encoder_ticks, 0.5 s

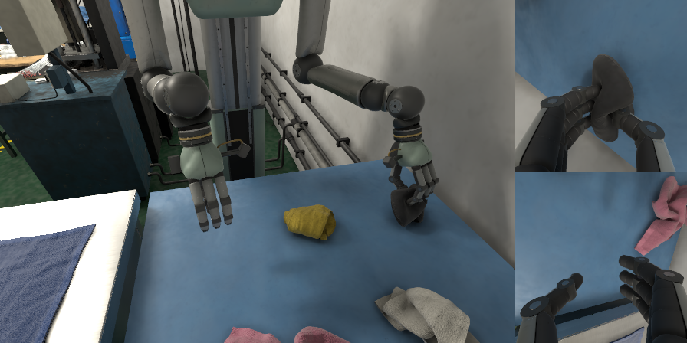R joints 1 2 -14 110 -9 -89 15, 525 -126 981, 37 6 -93, 92 14 37, 50, tips 0 -35 145, 23 32 146, 0 33 147, -23 33 146. L joints -7 -3 18 105 2 -72 1, 495 371 906, 40 13 -91, -84 -33 -42, 11, tips 0 14 144, 23 -10 146, 0 -15 148, -23 -11 146. Torso joints 936. Base. Camera 904 -99 1378, -77 14 -62, 19 98 -2
2056,2071,1886,3301,1948,1041,2213,50,0,-35,145,23,32,146,0,33,147,-23,33,146,1969,2014,2251,3243,2065,1226,2060,11,0,14,144,23,-10,146,0,-15,148,-23,-11,146,936,0,0,2048

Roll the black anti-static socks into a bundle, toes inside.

2056,2071,1886,3301,1948,1041,2213,50,0,-35,145,23,33,146,0,33,146,-23,33,146,1906,1992,2249,3278,2064,1231,2059,0,0,6,142,23,-8,145,0,-8,145,-23,-9,145,936,0,0,2048
